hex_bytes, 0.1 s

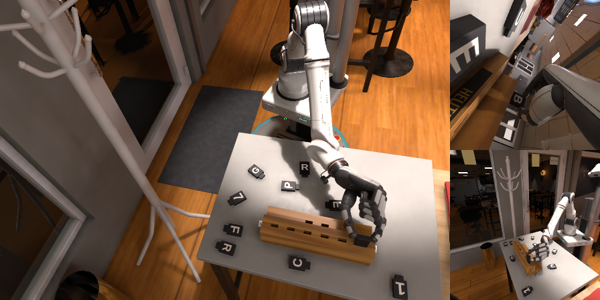R 269 922 367, -25 7 -96, 97 -4 -26, 18, tips 19 40 176, 21 94 178, 9 64 89, -14 61 79, -31 60 72. Base. Camera 1900, -11 79 60, 99 13 0

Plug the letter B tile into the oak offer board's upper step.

7BF7FF7F2800800800DA68007E18037FD815804800800800800800800800800800800800800
